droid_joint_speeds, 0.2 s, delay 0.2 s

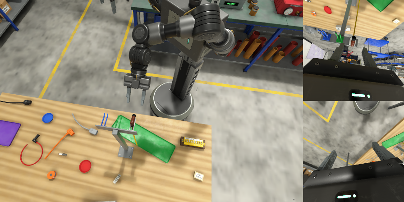R joints -10 147 35 111 -75 56 143, 394 -352 1433, 0 0 -100, 0 100 0, 110. L joints 139 1 -135 89 -69 12 -159, 651 198 1363, 53 39 -75, -59 81 1, 55. Torso joints 891. Base. Camera 825 489 2046, -30 -32 -90, -74 67 1

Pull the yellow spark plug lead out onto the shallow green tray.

[-0.01, 0.01, 0.00, -0.01, 0.00, 0.00, -0.01, 0.00, -0.02, 0.00, -0.01, -0.04, 0.01, 0.00, -0.02, 0.50, 0.000, 0.000, 0.000, 0.00]
